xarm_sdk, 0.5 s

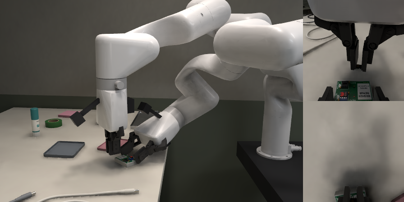R 619 3 60, 0 0 -100, 52 -85 0, 8. L 567 -31 26, 68 63 -39, 68 -73 0, 54. Camera 513 770 347, 1 -98 -22, -100 -1 0
right.set_servo_cartesian([619.1, 3.1, 60.0, 179.7, 0.0, 31.6])
right.set_gripper_position(80)
left.set_servo_cartesian([567.4, -31.5, 26.0, -179.4, -67.2, 42.3])
left.set_gripper_position(515)

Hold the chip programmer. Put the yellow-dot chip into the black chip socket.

right.set_servo_cartesian([591.9, 8.1, 59.8, 179.7, -0.1, 42.7])
right.set_gripper_position(0)
left.set_servo_cartesian([567.3, -31.4, 25.0, -179.4, -67.1, 42.2])
left.set_gripper_position(421)
